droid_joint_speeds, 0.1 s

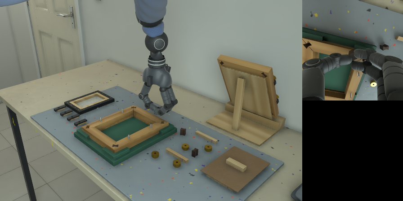R joints 105 28 -128 91 -59 12 -129, 841 -205 80, 1 0 -100, 19 -98 0, 0, tips 0 -13 159, 15 11 161, -15 7 159. Torso joints 725. Base. Camera 154 -921 614, 61 66 -44, 73 -68 -1

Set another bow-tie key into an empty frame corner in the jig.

[0.01, 0.18, -0.03, 0.14, 0.06, -0.12, -0.27, 1.00, 0.000, 0.000, 0.000, 0.000, 0.000, 0.000, 0.000, 0.000, 0.000, -0.001, 0.000, 0.000, 0.00]
